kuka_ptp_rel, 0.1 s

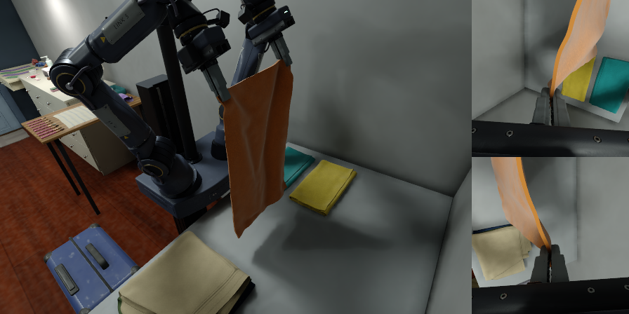R joints -32 -3 9 75 -32 96 -61, 378 -176 1395, 47 0 -88, 88 -1 47, 3. L joints -15 14 51 69 -49 108 -40, 377 79 1400, 47 9 -88, -88 0 -47, 3. Torso joints 574. Base. Camera 743 -542 1600, -56 59 -58, 76 64 -8

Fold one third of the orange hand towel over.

R: PTP_REL {A1 -0.39, A2 -1.09, A3 0.54, A4 1.01, A5 0.15, A6 0.77, A7 0.78}
R: GRIP(0.0)
L: PTP_REL {A1 0.07, A2 -1.08, A3 0.20, A4 1.05, A5 1.26, A6 0.29, A7 0.65}
L: GRIP(1.0)
